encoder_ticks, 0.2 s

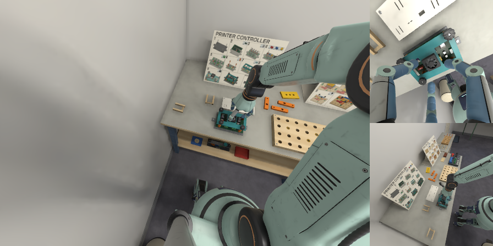R joints -8 20 113 -1 40 159, 430 63 111, 0 0 -100, -87 -49 -1, 61, tips 0 -39 146, 33 19 147, -33 19 147. Torso joints 288. Base. Camera 32 227 669, 44 13 -89, 28 -96 0
1957,2275,3333,2035,2502,3862,61,0,-39,146,33,19,147,-33,19,147,288,0,0,2048

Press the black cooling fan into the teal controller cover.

1957,2275,3332,2035,2503,3862,62,0,-39,146,34,20,146,-34,20,146,288,0,0,2048
